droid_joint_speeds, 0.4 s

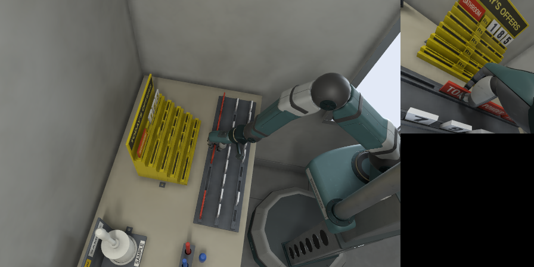R joints -59 45 116 -23 7, 330 479 40, -2 11 -99, 60 79 8, 0, tips 15 37 124, 17 53 125, 6 44 72. Torso joints 703. Base. Camera -200 691 1245, 45 -13 -88, -22 -98 3

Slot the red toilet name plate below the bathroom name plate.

[-0.03, -0.34, 0.06, 0.22, 0.01, 1.00, 0.000, 0.000, 0.000, 0.000, -0.004, -0.002, 0.000, 0.000, -0.011, 0.000, 0.000, 0.000, 0.000]
